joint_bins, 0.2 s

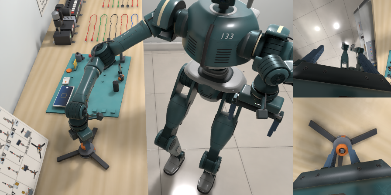R joints 62 37 -67 62 -112 84 -141, 566 -310 59, 0 1 -100, 31 95 1, 36. L joints 129 57 -107 112 -65 98 -127, 387 253 372, 0 0 -100, 0 -100 0, 110. Torso joints 394. Base. Camera 1003 269 1025, -59 -37 -71, -53 85 0

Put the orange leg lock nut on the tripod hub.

127 127 127 126 128 126 127 1 128 128 128 128 128 128 128 255 128 128 128 128
